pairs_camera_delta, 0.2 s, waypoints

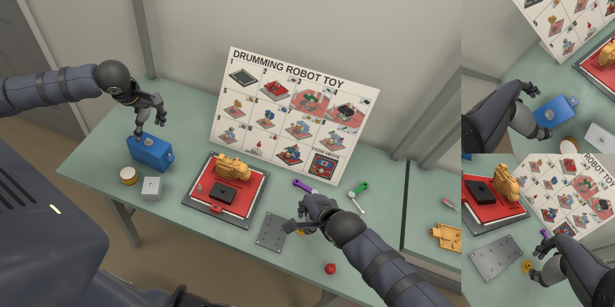R 195 178 804, -5 60 80, 0 -80 60, 28, tips 15 26 124, 24 68 126, 6 69 125, -10 40 66, -22 39 60. L -226 -68 865, -16 75 64, -43 53 -73, 78, tips 15 0 124, 24 -93 126, 6 -93 125, -10 -41 66, -21 -39 59. Base. Camera 1591, 5 -60 -80

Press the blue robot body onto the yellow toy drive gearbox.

R: position x=+0 y=+0 z=+0 grip=+1 thumb thumb_x=+0 thumb_y=+0 thumb_z=+0 index index_x=+0 index_y=+0 index_z=+0 middle middle_x=+0 middle_y=+0 middle_z=+0 ring ring_x=+0 ring_y=+0 ring_z=+0 little little_x=+1 little_y=+0 little_z=+0 | L: position x=-3 y=+15 z=+13 grip=+1 thumb thumb_x=+0 thumb_y=+0 thumb_z=+0 index index_x=+0 index_y=+1 index_z=+0 middle middle_x=+0 middle_y=+1 middle_z=+0 ring ring_x=+0 ring_y=+0 ring_z=+0 little little_x=-1 little_y=+0 little_z=+0 | base forward=+0 left=+0 turn_left=+0.0
